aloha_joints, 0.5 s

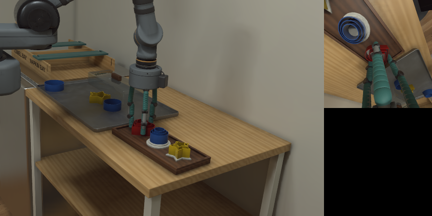R joints 11 2 47 120 -3 15 69, 526 -103 888, 0 1 -100, -100 -5 0, 57. Torso joints 853. Camera -185 -1093 1397, 59 74 -34, 80 -60 8
[0.197, 0.035, 0.815, 2.095, -0.047, 0.271, 1.205, 0.45, 0.853]

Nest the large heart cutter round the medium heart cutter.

[0.201, 0.033, 0.816, 2.107, -0.018, 0.245, 1.187, 0.63, 0.853]
